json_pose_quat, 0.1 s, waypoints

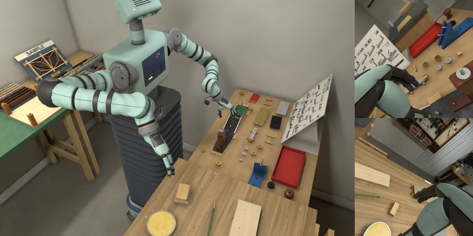R 397 -466 420, 0 1 -100, 87 -50 0, 81, tips 13 -10 103, 18 89 104, 3 90 105. L 392 157 153, 0 -1 -100, -98 -20 0, 45, tips 12 -11 104, 20 -68 105, 6 -69 105. Base. Camera 742 -937 1081, -40 66 -63, 87 48 -5
{"right": {"position": [0.397, -0.466, 0.420], "rotation": [0.002, -0.865, -0.502, -0.003], "gripper": 0.081, "thumb": [0.013, -0.010, 0.103], "index": [0.018, 0.089, 0.104], "middle": [0.003, 0.090, 0.105]}, "left": {"position": [0.392, 0.157, 0.153], "rotation": [0.003, 0.775, -0.632, 0.004], "gripper": 0.045, "thumb": [0.012, -0.011, 0.104], "index": [0.020, -0.068, 0.105], "middle": [0.006, -0.069, 0.105]}, "base": [0.000, 0.000, 0.000]}

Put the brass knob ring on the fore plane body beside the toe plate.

{"right": {"position": [0.397, -0.467, 0.420]}, "left": {"position": [0.386, 0.219, 0.143], "rotation": [0.002, 0.818, -0.575, 0.001], "gripper": 0.046, "thumb": [0.013, -0.010, 0.104], "middle": [0.005, -0.069, 0.105]}, "base": [0.000, -0.001, 0.000]}
